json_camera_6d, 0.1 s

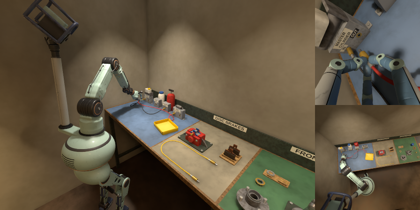R -182 -62 1633, 50 41 77, -41 89 -21, 5, tips 0 -8 143, 10 5 144, -10 6 144. Base. Camera 1534, 0 -91 -41
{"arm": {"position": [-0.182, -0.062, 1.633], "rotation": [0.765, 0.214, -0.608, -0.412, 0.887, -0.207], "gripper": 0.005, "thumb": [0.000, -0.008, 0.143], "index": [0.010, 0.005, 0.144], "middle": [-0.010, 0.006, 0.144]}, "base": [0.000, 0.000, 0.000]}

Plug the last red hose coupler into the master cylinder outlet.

{"arm": {"position": [-0.166, -0.048, 1.656], "rotation": [0.668, 0.297, -0.683, -0.470, 0.879, -0.077], "gripper": 0.000, "thumb": [0.000, -0.003, 0.141], "index": [-0.012, -0.001, 0.130], "middle": [0.010, -0.001, 0.131]}, "base": [0.000, 0.000, 0.000]}
